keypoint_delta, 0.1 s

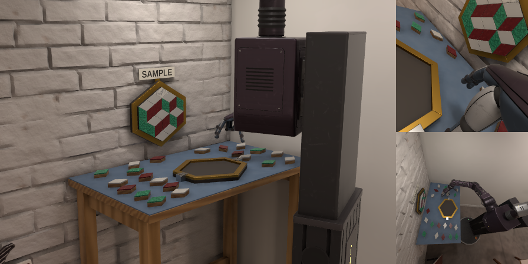R 117 399 1739, -15 98 -15, -93 -8 35, 81, tips 13 -11 103, 20 89 104, 5 90 105, -9 34 56, -18 33 50. Base. Camera 494, 0 21 98, 100 0 0

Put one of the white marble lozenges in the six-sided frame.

R523496507516501519514508516t500500500i500500500m500500500r500500500l500500500
